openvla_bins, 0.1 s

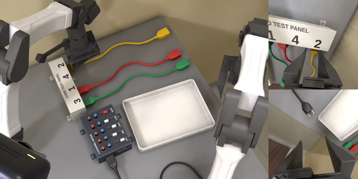R 294 29 1131, 1 50 86, -95 -26 16, 75. L -207 -85 1290, 6 50 86, -42 -77 48, 40. Camera 1120, -3 -50 -87

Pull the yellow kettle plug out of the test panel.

128 128 128 128 128 128 255 127 130 133 129 129 128 135
